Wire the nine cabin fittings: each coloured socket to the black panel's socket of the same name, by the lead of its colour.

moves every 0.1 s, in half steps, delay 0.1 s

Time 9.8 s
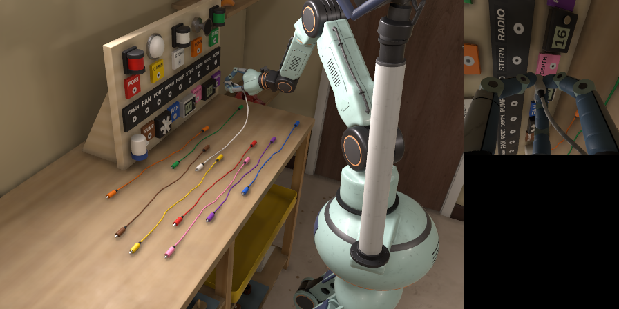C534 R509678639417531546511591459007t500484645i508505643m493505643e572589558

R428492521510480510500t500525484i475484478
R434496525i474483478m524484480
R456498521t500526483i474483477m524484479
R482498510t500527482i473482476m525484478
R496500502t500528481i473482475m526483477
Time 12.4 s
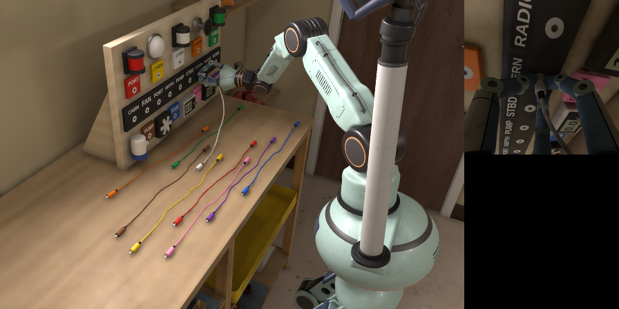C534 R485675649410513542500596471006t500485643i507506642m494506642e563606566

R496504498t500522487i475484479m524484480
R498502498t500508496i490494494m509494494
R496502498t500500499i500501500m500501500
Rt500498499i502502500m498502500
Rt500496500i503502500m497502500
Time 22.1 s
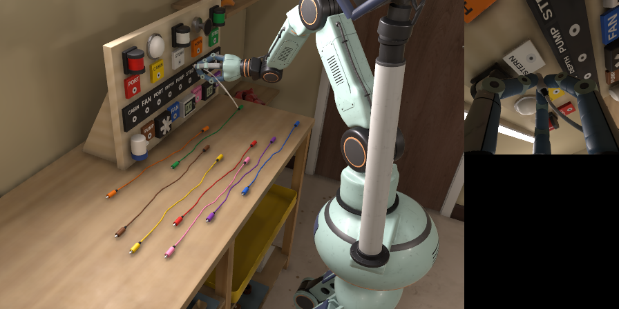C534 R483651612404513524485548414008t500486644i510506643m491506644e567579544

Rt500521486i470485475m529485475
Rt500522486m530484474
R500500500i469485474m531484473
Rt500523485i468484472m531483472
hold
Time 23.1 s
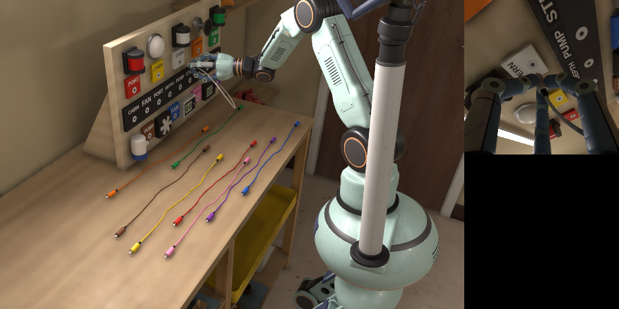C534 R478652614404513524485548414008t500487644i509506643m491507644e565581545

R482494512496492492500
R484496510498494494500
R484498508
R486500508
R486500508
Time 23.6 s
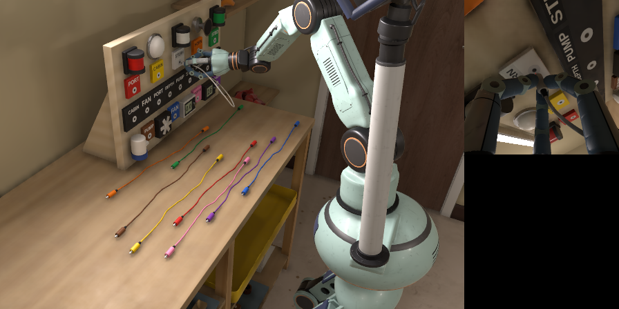C534 R474651616403519518492547412007t500487644i509506643m491506644e565583547

R484500506
R480500506
R476502508
R474502508t500524484m535481467
R472502508t500525482i468479469m533479468
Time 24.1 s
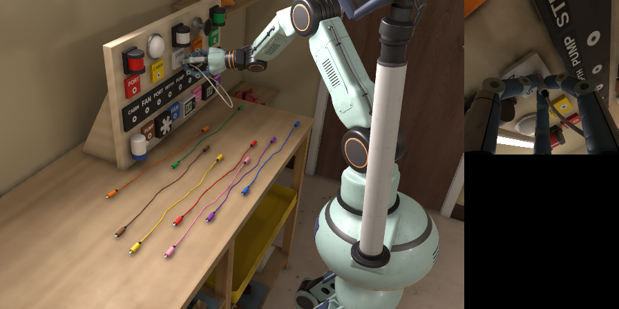C534 R471651618404519518492547412007t500488643i509507643m491507643e563584548

hold
hold
R488502500
R496502496t500520488i474483479m526483479
R496500496t500507496i490494494m510494494
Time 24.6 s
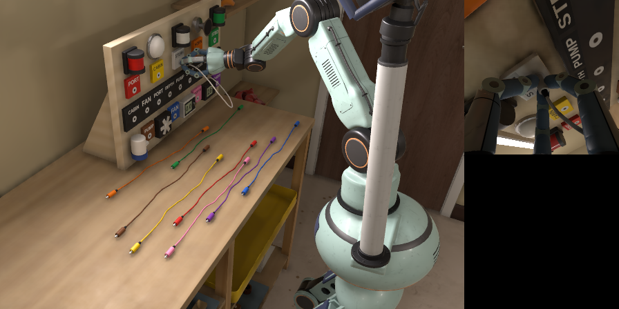C534 R471651618404519519492547412007t500487643i509506643m492507643e563585548

Rt500500499i500501500m500501500
Rt500498499i502502500m498502500
Rt500497500i503503500m496503500
Rt500491502i510506502m489506502
Rt500488503i511506502m489505502
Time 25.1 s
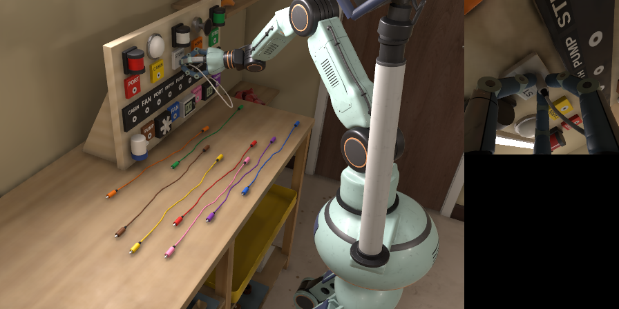C534 R470651618404519518492547412014t500483643i512508644m489508643e563584548

Rt500486504i508504502m491504502
Rt500485504m495501502
Rt500485504
Rt500485505i501500501
Rt500485504
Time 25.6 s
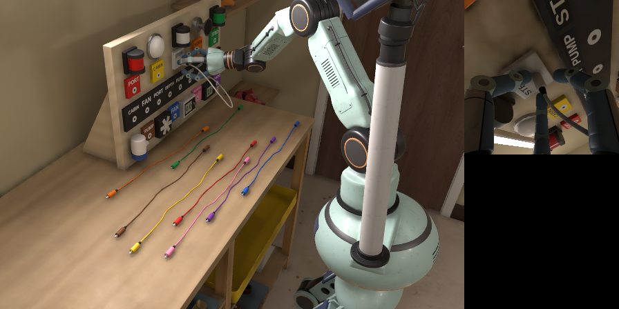C534 R471651617403519518492547412035t500476644i522513646m477513646e563584547

Rt500485504
R500500504t500484504
R526496494t500484505
R556490483t500485504
R588482469t500501501
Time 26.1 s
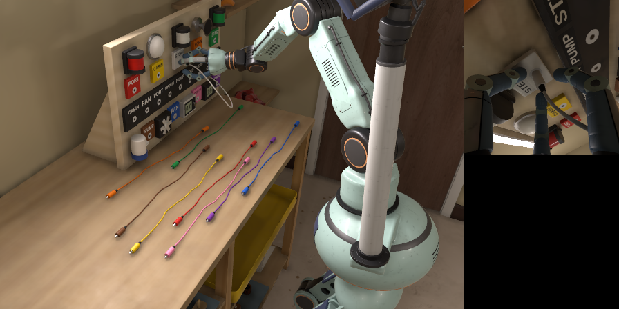C534 R473651617404519519492547412044t500464648i523514647m477513647e564583547

R607472461500498498500t500512498i495497500m505498500
R589448457508488494500t500520498
R557428457520478488500t500511498i495497500m505497500
R513436446530468482500t500509499i497498500
R481456432538458478500t500505498i495497498m505497498
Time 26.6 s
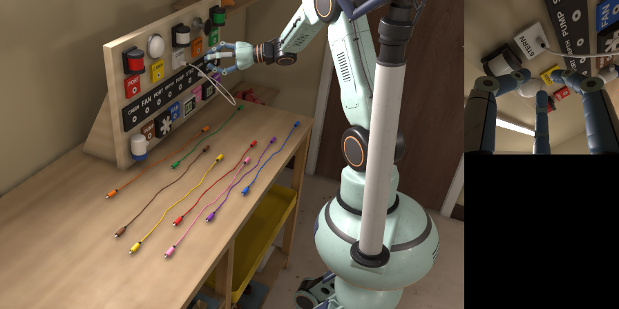C534 R494640606403522513501553415029t500476647i519511647m481511647e577571536

R463480426540452477500t500511496i487492494m513493494
R463504430538452478500t500501500i501500500m500500501
R467526436538452478500i504502502m496502502
R469544438536450478500
R473560446534450478500
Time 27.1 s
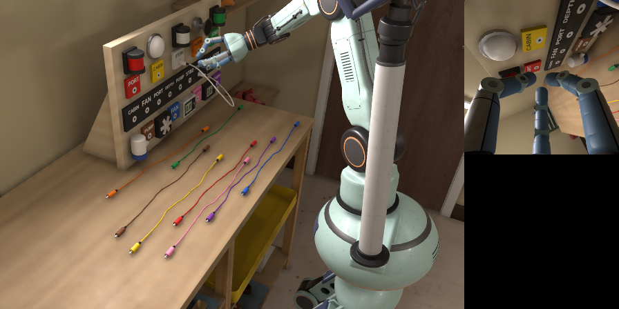C534 R487637587411542485544574448018t500482646i514508646m486508646e576568529

R475572452534450480500
R479580456534450480500
R481584460534448480500
R482586464534448482500
R482586466534448484500
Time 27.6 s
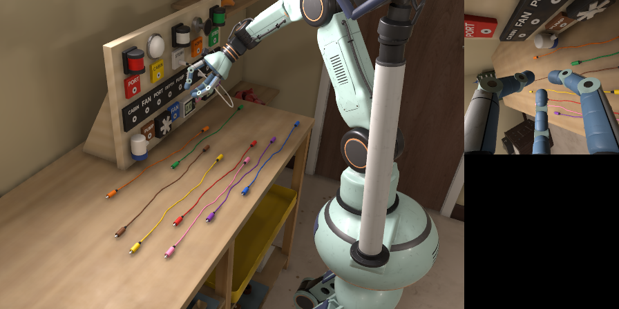C534 R481658573434566465571571501022t500481647i517509647m483510647e566574534

R480588468534446484500
R478588470534446482500
R474586472532448482500
R470586474530448484500
R468586476528452486500
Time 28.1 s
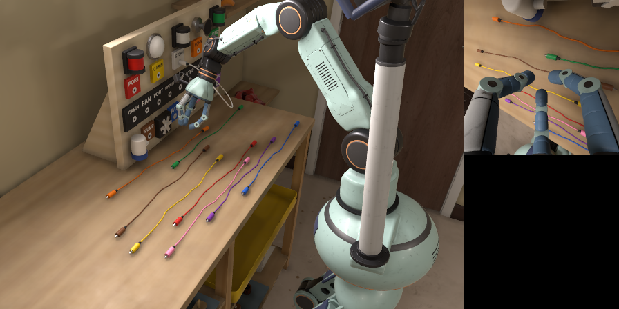C534 R476682565465586463566550556022t500481647i517509647m483510647e551584536

R470584482524460488500
R480576488516474494500
R492562494508488498500
R498534498
R500510498
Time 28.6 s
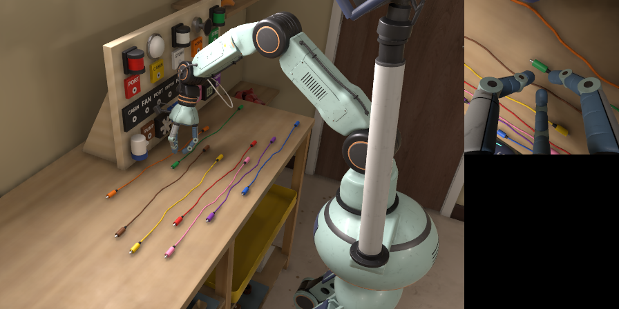C534 R470703561484594472548533581023t500481647i517509647m483510647e539596537

R500500500500500500500
hold
hold
R494516490500494500500
R488532480500490500500
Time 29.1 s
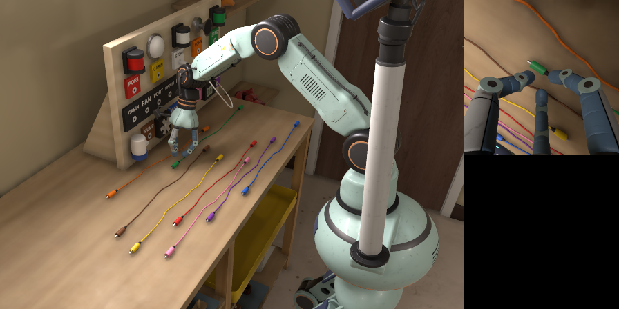C534 R470705561484595472547533582023t500481647i517509647m483510647e538597537

R490536484500492500500
R496528494t500498500i502501500m498501500
R500520500
R500512500
R500506498
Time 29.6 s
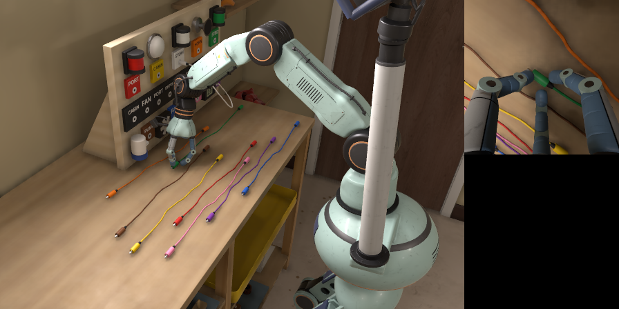C534 R468712558485595471543533584025t500479647i518510647m482510647e535601537

R498506494
R496506492i501501500
R496508492
R498508494
R498510494i497499501m503498501
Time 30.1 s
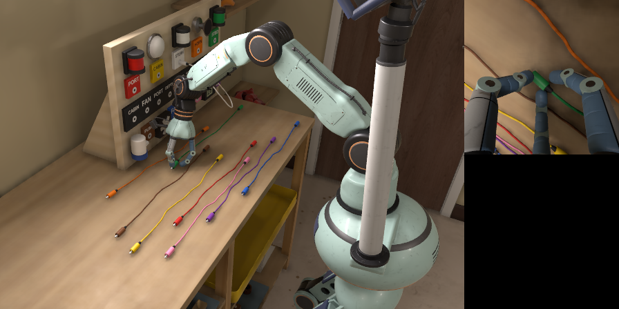C534 R468713557485595471543533584025t500479646i518510646m482510646e534601537

Ri497498501
Ri497498501m503498501
Ri500501500m501500500
Rt500505498i495498497m506498497
Ri495498497
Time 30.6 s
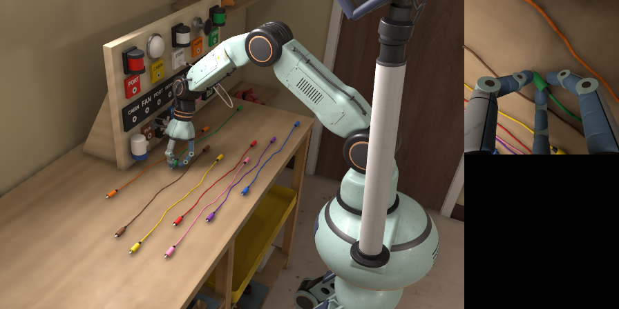C534 R467713557485595471543533584020t500479646i515508646m486507646e534602536

hold
hold
Rm502498499
Rt500504499
Ri498499499
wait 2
R502502500
R502496500
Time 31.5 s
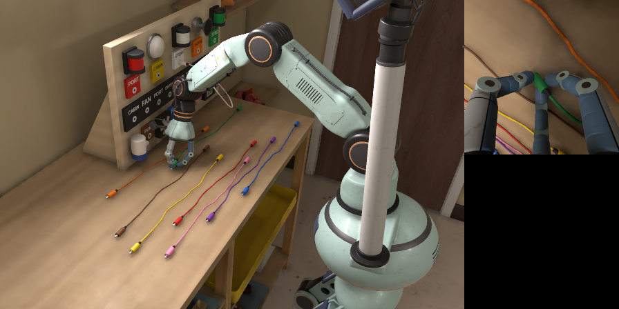C534 R467713556485594471543533584015t500480645i512507644m489506645e534602537

R500492500
R498486498t500505498i496497498m504497497
R500466500t500505498i495496498m506496497
R506444506500502502500t500505498i494495497m507496497
R520422520498508508500t500506498i493496497m507496497
